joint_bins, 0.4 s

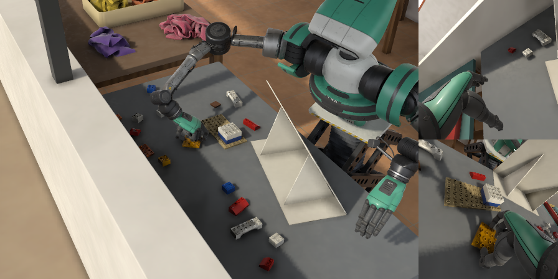R joints 112 60 -117 73 -47 91 57, 486 -356 10, -1 0 -100, -62 78 1, 35, tips 15 13 112, 15 81 114, 6 44 66, -10 42 58, -22 41 53. L joints 13 64 23 127 62 -88 24, 473 364 147, 0 1 -100, -100 0 0, 96, tips 15 12 123, 21 -106 124, 4 -106 125, -13 -107 122, -28 -104 102. Torso joints 149. Base. Camera 1455 724 1189, -54 -56 -63, -72 70 0

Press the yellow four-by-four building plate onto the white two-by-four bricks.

156 137 124 158 124 146 137 54 129 131 127 129 125 127 128 128 127 128 128 128 128 128 128 128 128 128 128 128 128 128 255 128 128 128 128 128 128 128 128 128 128 128 128 128 128 128 128 128 128 128
